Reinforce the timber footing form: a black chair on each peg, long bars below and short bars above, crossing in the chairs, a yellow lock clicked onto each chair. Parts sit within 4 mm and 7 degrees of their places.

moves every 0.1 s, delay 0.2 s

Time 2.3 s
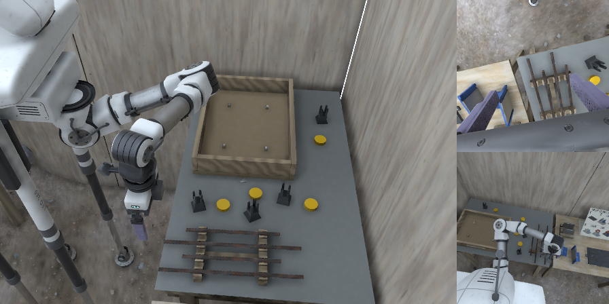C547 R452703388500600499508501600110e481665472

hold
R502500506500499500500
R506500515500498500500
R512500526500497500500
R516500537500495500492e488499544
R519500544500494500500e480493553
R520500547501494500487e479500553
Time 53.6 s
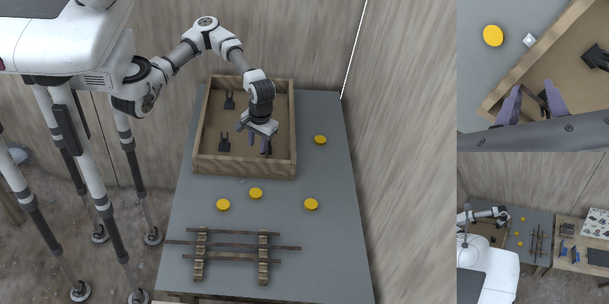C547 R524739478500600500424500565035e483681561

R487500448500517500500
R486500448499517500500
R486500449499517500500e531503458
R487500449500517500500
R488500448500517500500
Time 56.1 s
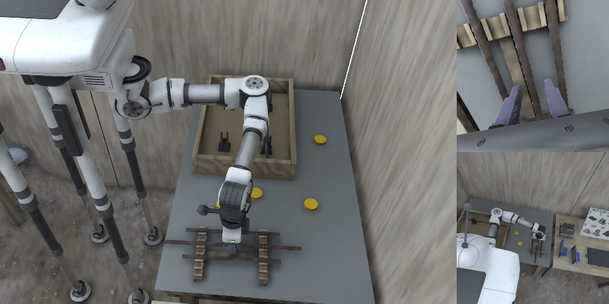C547 R503761402500600500506500600035e520691491

hold
R500500500500500500464
hold
hold
hold
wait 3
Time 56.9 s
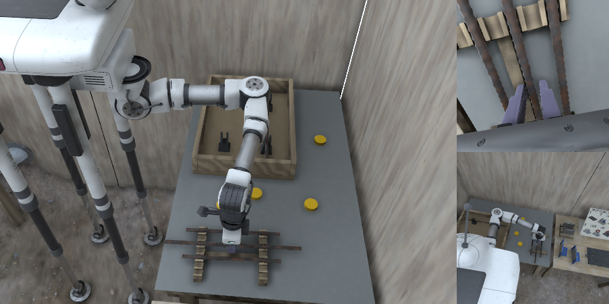C547 R503762402500600499506501600014e520692491

hold
R500488500
R500476502500498500500
R499463510499493500500e499486514
R499457522500488500500e497481523
R499463536500484500500
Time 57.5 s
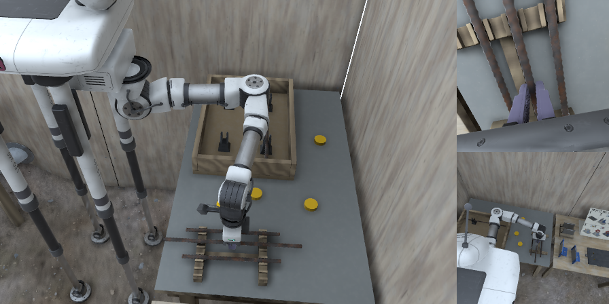C547 R503757403500600499505501600011e519689492

R499474547500482500500
R499483553500482500500
R498490556500482500500
R498495557500481500500
R498498557501481501500
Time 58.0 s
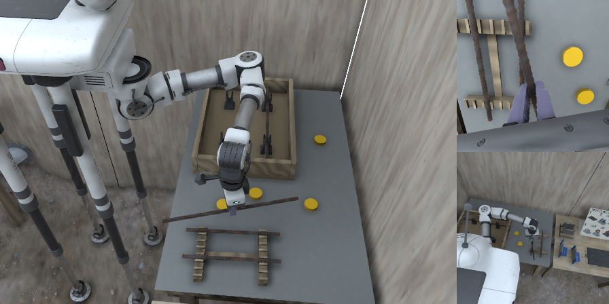C547 R503741422501600499477501597011e516681513

R498499557501481501500
R498499557500482500500
R498499557500482500500e457505555
R498499557500481501500
R498500557500481501500
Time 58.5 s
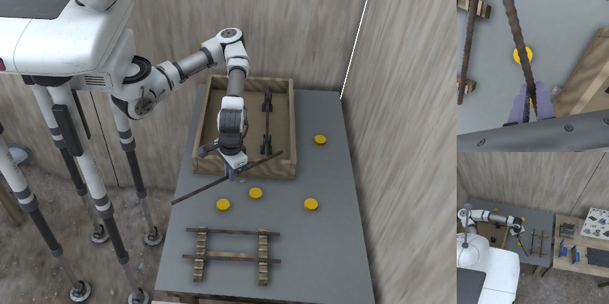C547 R502740452501600499445502583011e500680544

R498500557501481500500
R498499556501481500500
R498499556500482500500
R498499556500482500500
R498499556500481501500
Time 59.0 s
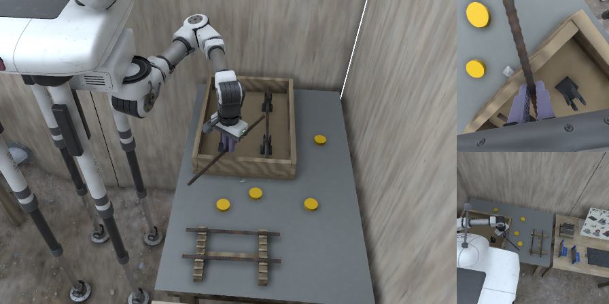C547 R501740483501600499419501559011e471683569

R498499556501481501500
R499499556501481500500
R499499555500482500500
R498499552500483500500
R498499541501487500500
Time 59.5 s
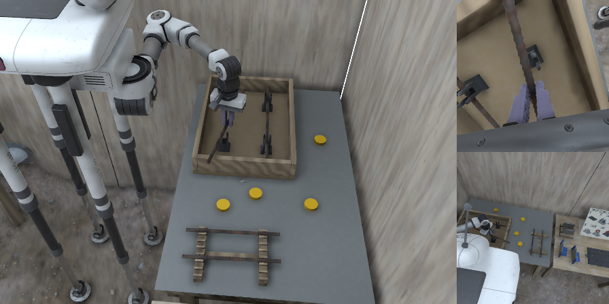C547 R501740513500600499404501528011e438685579

R499499529501492500500
R500499515
R500499504500499500500
hold
hold
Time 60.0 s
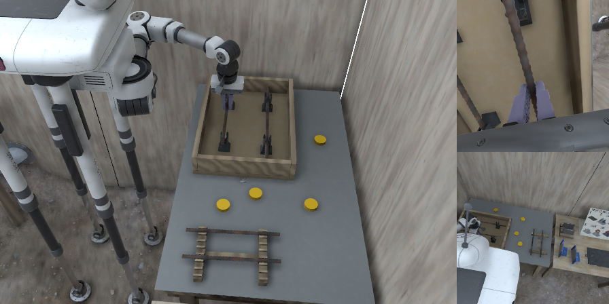C547 R500740532501600499400501508011e422686579

hold
R500499500
R500503501
R500511502
R500517502
R501517501
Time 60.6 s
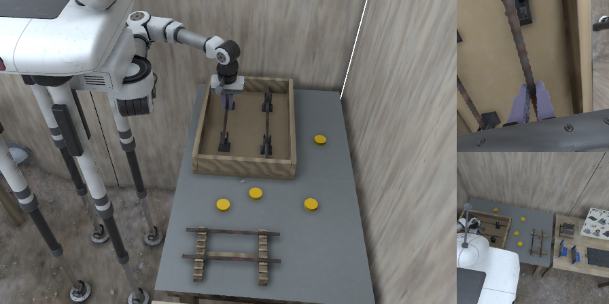C547 R500741532501600499400501508011e422686579

R500516500
R500515500
R500515500
R500515500e501511500
R500511500
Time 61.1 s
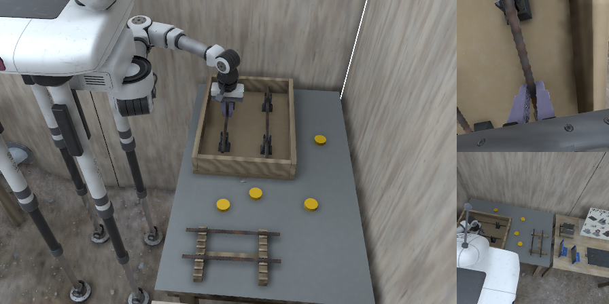C547 R500750533501600499400501508011e422691579

hold
hold
R500503500500500500524
hold
hold
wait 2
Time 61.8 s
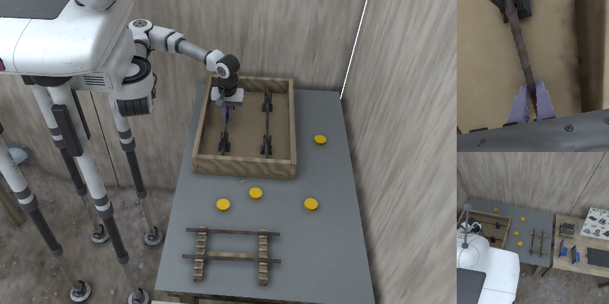C547 R500754533501600499400501508011e422694579

hold
hold
hold
R500488500
R500476497500498500500
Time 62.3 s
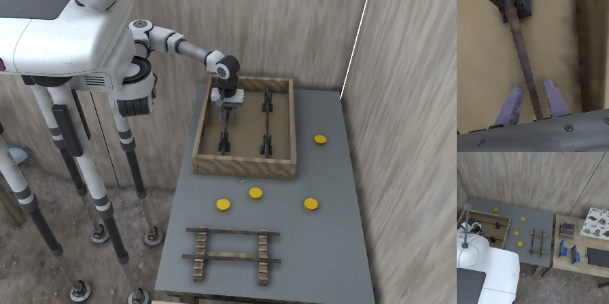C547 R500755533501600499400501508035e422694579

R500469484500493500500
R501469468500489500500
R501477455500485500500
R501486448500483501500
R502493445500482501500
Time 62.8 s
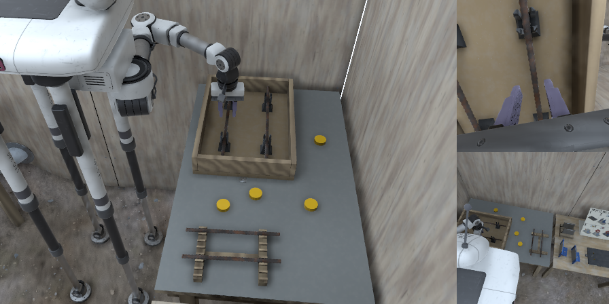C547 R501742523501600499400501497035e427687579

R502496443500482500500
R501498443499482499500
R501499443499482499500
R502500444499482500500
R502501444499482500500
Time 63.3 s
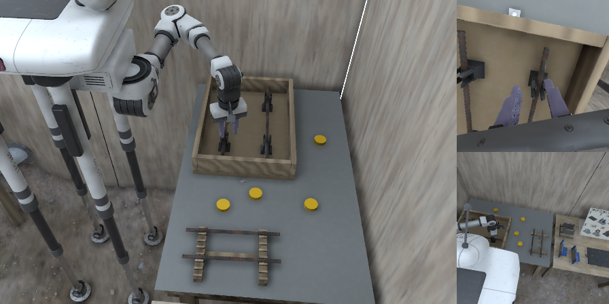C547 R501739494501600500406501465035e454678575

R502500443499482500500e559488461
R502500443500482500500e557490457
R502500443500482500500
R501500443499482500500
R501500444499482500500
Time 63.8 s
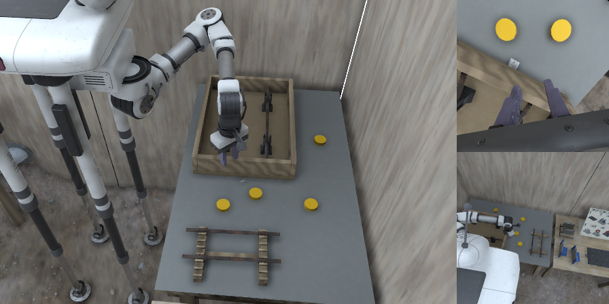C547 R501739463500600500423500436035e487671555

R501500444499482500500
R502500443500483499500
R502500443500483499500
R502500443499482500500
R502501444499482500500
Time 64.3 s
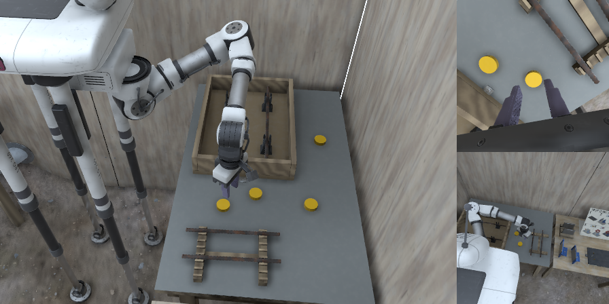C547 R502739433500600500447500415035e507665525

R501504444499482500500
R501507444499482499500
R501513447499483499500
R501520454500485500500
R501523469500488500500
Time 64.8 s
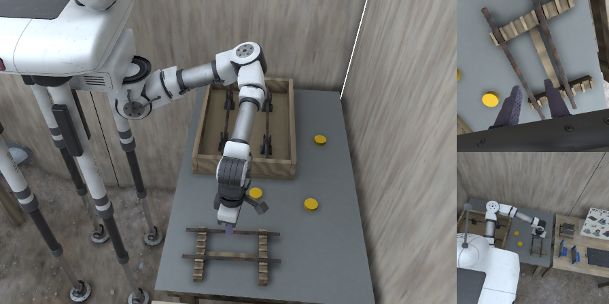C547 R502741403501600499478499402035e515665494

R501522484499492500500e503515484
R501513495e503512496
Re501504500
hold
hold
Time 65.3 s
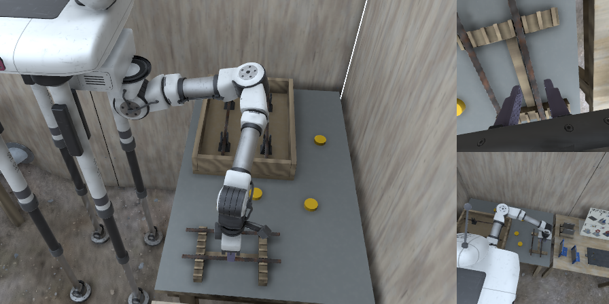C547 R502751391500600499493499400035e516671479

R500508501500499500500
R500516501
R499521500
R499520500
R500517500
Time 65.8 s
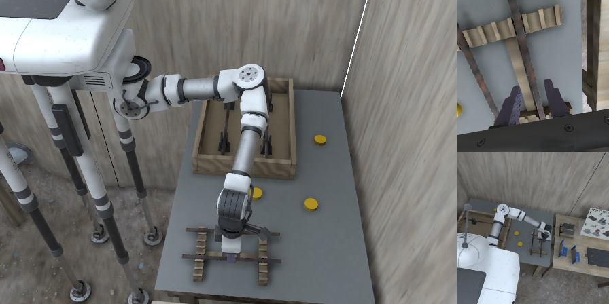C547 R502755391500600499494499400035e516673478

R500513500
R500507500
hold
R500500500
R500500500500500500464
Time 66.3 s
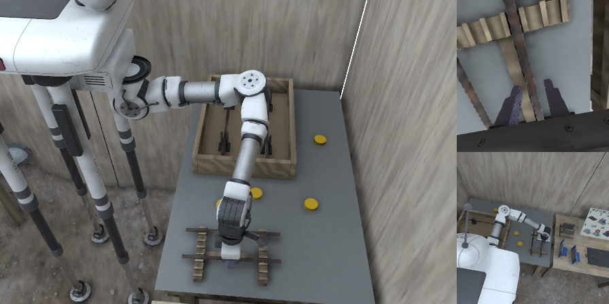C547 R502762391500600499494499400035e517677477

hold
hold
hold
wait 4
R500489500
R500478502
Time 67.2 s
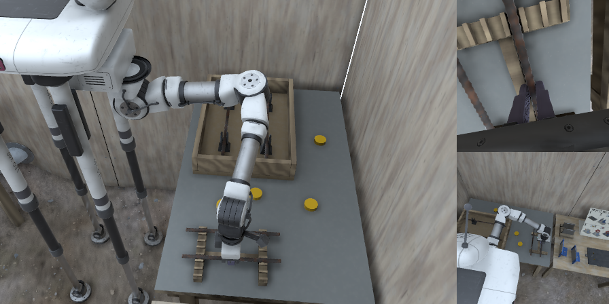C547 R502762391500600499494499400011e517677477

R501466509
R502459518
R504463532
R505473543
R506483550e494492552
